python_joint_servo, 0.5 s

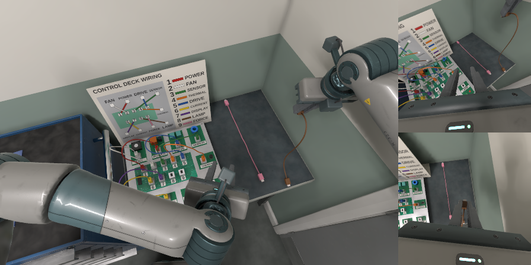R joints 131 57 -117 79 -78 85 21, 680 -515 300, 33 -1 -94, -4 -100 0, 15. L joints 122 -14 -94 99 -107 81 103, 525 -271 259, 69 -20 -70, -28 -96 0, 37. Torso joints 590. Base. Camera 335 -225 805, 49 2 -87, -4 -100 -5
right.servo_j([2.291, 1.000, -2.039, 1.382, -1.360, 1.476, 0.364])
right.gripper.move(0.015)
left.servo_j([2.124, -0.243, -1.645, 1.735, -1.874, 1.405, 1.796])
left.gripper.move(0.037)
torso.move(0.590)
base.move(0.000, 0.000, 0.000)

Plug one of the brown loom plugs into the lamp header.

right.servo_j([2.379, 0.878, -2.077, 1.156, -1.295, 1.713, 0.517])
right.gripper.move(0.000)
